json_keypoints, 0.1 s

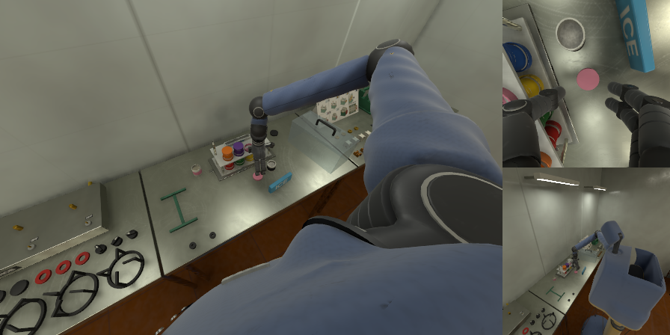R 639 -387 102, -1 0 -100, -95 31 1, 70, tips 0 -47 177, 15 45 178, -15 45 178. Base. Head -30 52. Camera 122 -47 888, 53 -31 -79, -50 -86 0
{"arm": {"points": [639.5, -387.2, 221.6, 681.1, -401.4, 101.3, 596.0, -373.4, 101.9], "thumb": [0.0, -46.9, 176.6], "index": [15.2, 45.2, 177.9], "middle": [-15.2, 45.1, 178.1]}, "base": [0.0, 0.0, 0.000], "head": [-0.529, 0.908]}

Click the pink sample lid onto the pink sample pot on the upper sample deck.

{"arm": {"points": [637.3, -389.5, 183.5, 678.5, -405.3, 63.1, 594.2, -373.9, 63.8], "index": [15.2, 44.9, 177.9], "middle": [-15.2, 46.3, 178.2]}, "head": [-0.527, 0.907]}
